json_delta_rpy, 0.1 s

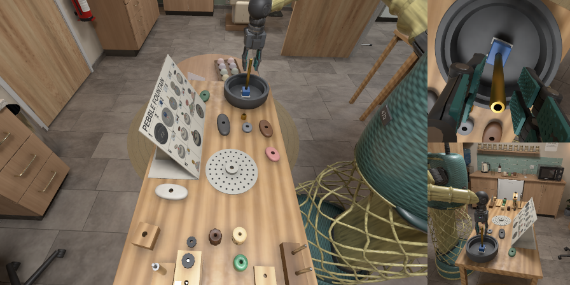R 617 -363 980, 0 1 -100, -92 -38 0, 40. Base. Camera 504 504 1458, 20 -60 -78, -95 -33 1

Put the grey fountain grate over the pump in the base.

{"arm": {"position": {"x": -0.9, "y": 5.4, "z": 13.5}, "rotation": {"roll": -0.6, "pitch": 0.1, "yaw": 0.5}, "grip": 0.43}}
